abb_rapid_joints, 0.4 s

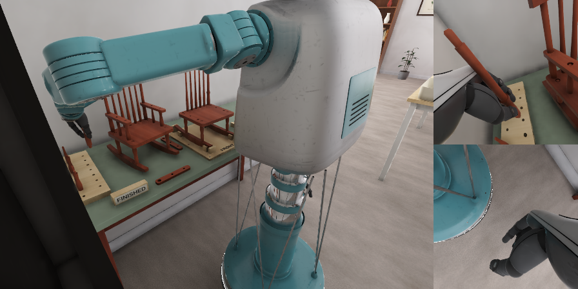R joints -13 22 -31 55 19 -32 15, 36 -299 458, -66 -6 -75, 74 7 -67, 24, tips 15 19 124, 16 74 126, 6 43 74. L joints 59 83 -72 92 77 -26 35, 511 485 906, 14 -26 -95, -96 -26 -7, 8, tips 16 -35 125, 24 -57 125, 6 -58 125. Torso joints 311. Base. Camera -308 646 1260, 63 -60 -49, -69 -73 0
T_ROB_R: MoveAbsJ [-12.7,22.2,-31.2,54.6,19.1,-31.7,15.0], vmax, fine, tool0;
T_ROB_R: g_MoveTo 24.4;
T_ROB_R: Set_thumb [15.2,19.4,124.2];
T_ROB_R: Set_index [15.6,74.1,125.7];
T_ROB_R: Set_middle [6.3,43.5,74.5];
T_ROB_L: MoveAbsJ [58.8,83.4,-72.3,92.4,77.1,-26.2,35.0], vmax, fine, tool0;
T_ROB_L: g_MoveTo 7.9;
T_ROB_L: Set_thumb [15.5,-34.9,124.5];
T_ROB_L: Set_index [24.2,-57.0,125.4];
T_ROB_L: Set_middle [5.9,-58.5,125.3];
Set_torso [310.8];
Set_base [0.0,0.0,0.0];

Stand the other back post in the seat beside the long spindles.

T_ROB_R: g_MoveTo 24.5;
T_ROB_R: Set_thumb [15.0,19.0,125.0];
T_ROB_R: Set_index [15.5,74.3,125.7];
T_ROB_R: Set_middle [6.3,43.5,75.0];
T_ROB_L: MoveAbsJ [64.2,86.8,-65.8,107.8,69.7,-37.7,45.6], vmax, fine, tool0;
T_ROB_L: g_MoveTo 0.0;
T_ROB_L: Set_thumb [16.5,-45.8,121.5];
T_ROB_L: Set_index [23.2,-52.9,124.2];
T_ROB_L: Set_middle [5.7,-52.8,122.7];
Set_base [0.1,0.0,0.0];
